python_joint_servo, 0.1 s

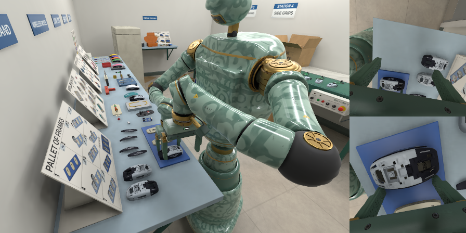R joints 53 19 -81 113 89 -118 39, 323 -21 30, 0 5 -100, 100 -4 0, 93. L joints 83 53 -77 130 125 -120 24, 366 203 200, 0 0 -100, 100 -5 0, 103. Torso joints 341. Base. Camera 564 583 583, -35 -79 -51, -92 40 2
right.servo_j([0.922, 0.338, -1.413, 1.972, 1.548, -2.057, 0.679])
right.gripper.move(0.093)
left.servo_j([1.446, 0.924, -1.344, 2.275, 2.188, -2.086, 0.413])
left.gripper.move(0.103)
torso.move(0.341)
base.move(0.000, 0.000, 0.000)

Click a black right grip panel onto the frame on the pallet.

right.servo_j([0.916, 0.337, -1.413, 1.965, 1.539, -2.051, 0.670])
right.gripper.move(0.083)
left.servo_j([1.445, 0.924, -1.343, 2.274, 2.187, -2.085, 0.412])
